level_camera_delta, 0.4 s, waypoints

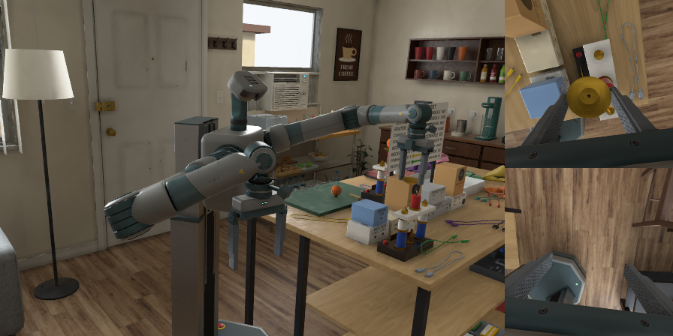R 26 478 982, 0 100 0, -82 0 -57, 128. L 633 424 1588, 0 100 0, 58 0 -81, 74. Base. Camera 712, 1 24 97, 100 -3 0

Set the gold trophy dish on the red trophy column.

R500500500501499500500 L515511462500499500490 B501500500
